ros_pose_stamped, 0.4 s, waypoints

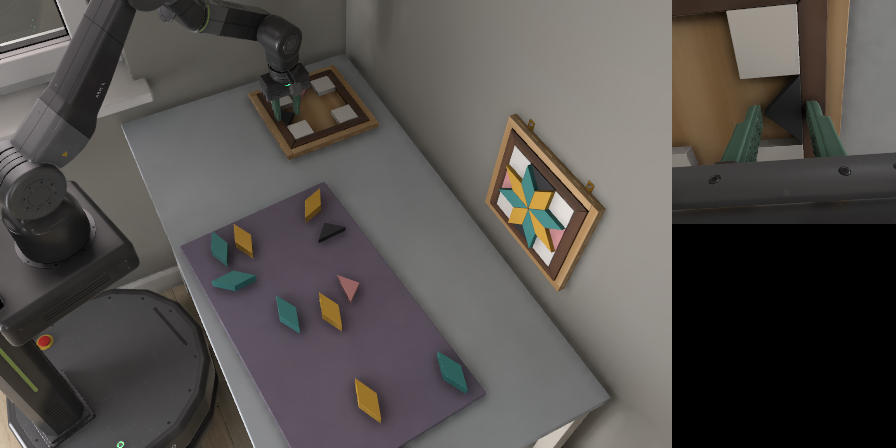R 670 -32 34, 0 0 -100, -96 27 0, 39. Base. Camera -61 -997 1169, 41 44 -80, 73 -68 0
pose: {position: {x: 0.6698, y: -0.0324, z: 0.0341}, orientation: {x: -0.602, y: 0.798, z: 0.001, w: 0.002}}
gripper: {position: 0.0393}
base: {forward: 0.0000, left: 0.0000, turn_left: 0.000}

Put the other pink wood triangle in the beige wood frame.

pose: {position: {x: 0.6684, y: -0.0352, z: 0.0462}, orientation: {x: -0.602, y: 0.798, z: 0.001, w: 0.002}}
